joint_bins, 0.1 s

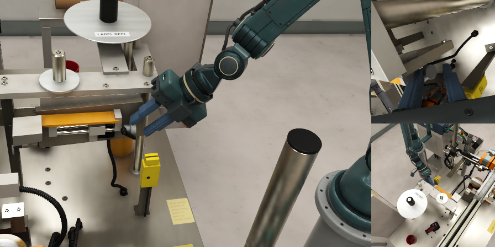R joints 42 23 134 -20 -14 61, 391 -229 222, 65 -14 -75, -73 16 -67, 30. Camera 570 439 829, -28 -71 -65, -96 25 14

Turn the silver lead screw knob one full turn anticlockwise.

126 127 129 129 128 130 68
